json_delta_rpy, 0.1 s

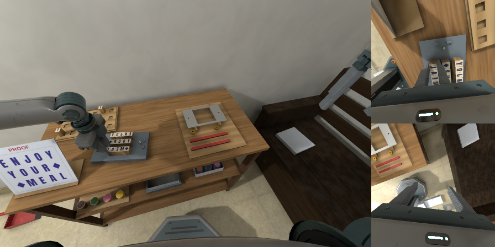R 388 -473 326, 0 0 -100, -30 -96 0, 102. L 460 315 49, 0 1 -100, 100 1 0, 23. Base. Camera 131 -6 590, 65 -4 -76, -6 -100 0

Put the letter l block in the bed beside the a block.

{"left": {"grip": 0.30}}
